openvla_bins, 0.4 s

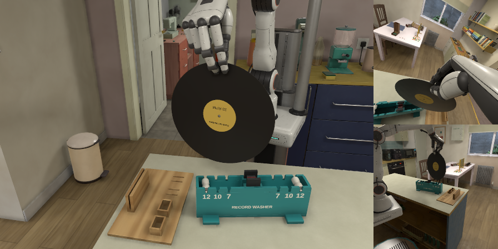R 89 -153 760, 16 95 28, -47 33 -82, 0, tips 21 57 176, 33 74 178, 9 75 178, -14 61 80, -31 59 72. Base. Camera 1491, -2 -90 -43

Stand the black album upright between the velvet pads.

176 137 121 128 74 103 0 128 128 128 128 128 128 128 128 128 128 128 128 128 128 128 128 128 128
